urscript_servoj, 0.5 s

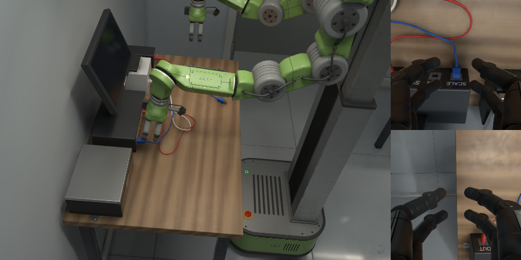R joints 19 -16 60 61 49 -133 -61, 458 -328 109, 0 0 -100, -1 100 0, 24, tips 19 -20 146, 18 20 146, -18 20 146, -18 -20 146. L joints 5 -6 56 47 36 -106 -62, 572 229 90, 19 -2 -98, 1 100 -2, 42, tips 18 29 146, 18 -29 147, -18 -29 147, -18 29 146. Torso joints 789. Base. Camera 419 1145 1086, 0 -69 -73, -100 -7 6
servoj([0.3342, -0.2867, 1.0546, 1.0620, 0.8518, -2.3146, -1.0650]) # right
rq_move(207) # right
set_thumb([0.019, -0.020, 0.146]) # right
set_index([0.018, 0.020, 0.146]) # right
set_middle([-0.018, 0.020, 0.146]) # right
set_ring([-0.018, -0.020, 0.146]) # right
servoj([0.0836, -0.0960, 0.9850, 0.8255, 0.6213, -1.8476, -1.0742]) # left
rq_move(169) # left
set_thumb([0.018, 0.029, 0.146]) # left
set_index([0.018, -0.029, 0.147]) # left
set_middle([-0.018, -0.029, 0.147]) # left
set_ring([-0.018, 0.029, 0.146]) # left
set_torso([0.789])
set_base([0.000, 0.000, 0.0000])

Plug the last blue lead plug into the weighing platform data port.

servoj([0.2337, -0.4149, 1.0519, 1.2061, 0.8680, -2.3419, -1.3444]) # right
rq_move(163) # right
set_thumb([0.019, -0.030, 0.146]) # right
set_index([0.018, 0.031, 0.146]) # right
set_middle([-0.018, 0.030, 0.146]) # right
set_ring([-0.018, -0.030, 0.146]) # right
servoj([0.1047, -0.2256, 1.1063, 0.8532, 0.6633, -1.9466, -0.8162]) # left
rq_move(168) # left
set_index([0.018, -0.030, 0.146]) # left
set_middle([-0.018, -0.029, 0.146]) # left
set_base([0.000, 0.000, 0.0001])
